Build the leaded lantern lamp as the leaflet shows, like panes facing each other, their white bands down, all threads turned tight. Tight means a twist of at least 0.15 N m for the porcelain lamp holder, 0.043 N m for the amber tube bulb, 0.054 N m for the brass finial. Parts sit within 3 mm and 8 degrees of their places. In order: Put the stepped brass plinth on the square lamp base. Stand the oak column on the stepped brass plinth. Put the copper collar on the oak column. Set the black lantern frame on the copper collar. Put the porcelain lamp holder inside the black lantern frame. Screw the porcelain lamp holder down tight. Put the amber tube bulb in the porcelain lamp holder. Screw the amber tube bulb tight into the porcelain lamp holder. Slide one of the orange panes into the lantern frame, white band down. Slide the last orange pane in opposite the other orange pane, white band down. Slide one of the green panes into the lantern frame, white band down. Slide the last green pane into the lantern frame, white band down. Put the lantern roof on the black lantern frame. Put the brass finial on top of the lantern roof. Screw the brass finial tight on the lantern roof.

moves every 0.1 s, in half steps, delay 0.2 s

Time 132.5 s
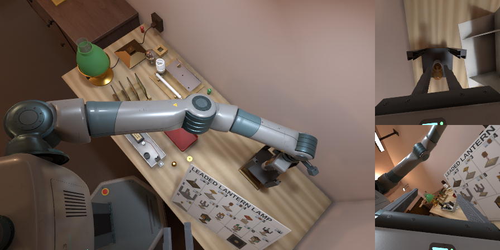C569 R498724244491495600550586508128e423742151 L593740301500600500443500418042e511664324

L496498501501358498500
L496498501500358500500
L497496501500360500500
L497496501500360500500e498510485
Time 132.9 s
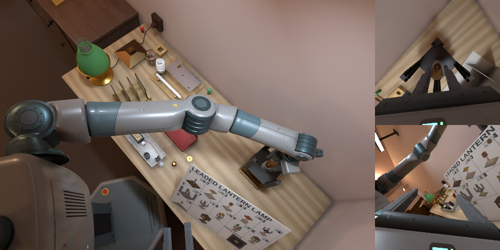C569 R498724243491495600550586508128e423742151 L592740301500600500522500402042e510665324

L496498501500360500500
L496498501500358500500
L496498501500358500500
L496498501500358500500
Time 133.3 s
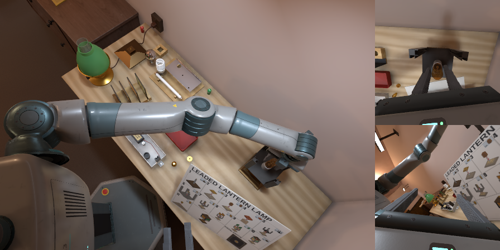C569 R498724243491495600550586508128e423742151 L593739301500600500586500449042e510667323

L496498501500358500500
L496498501500360500500
L496496501500366500500
L496498501500406500500
